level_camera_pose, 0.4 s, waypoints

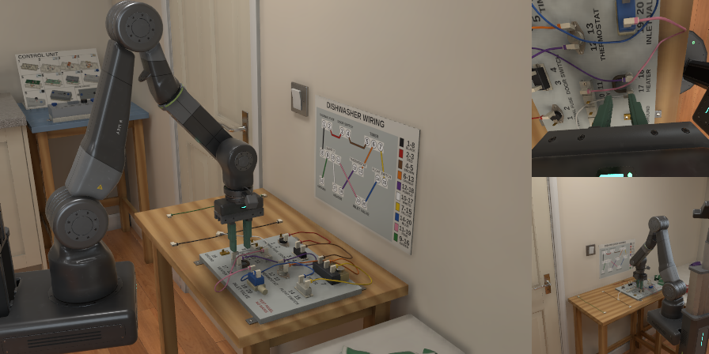R -72 658 1353, 0 100 0, -89 0 -46, 26. Base. Camera 723, 0 34 94, 100 1 0
R482665588500600500411500454026 B500500500

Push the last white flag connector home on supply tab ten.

R480660596505599487407500464026 B500499500
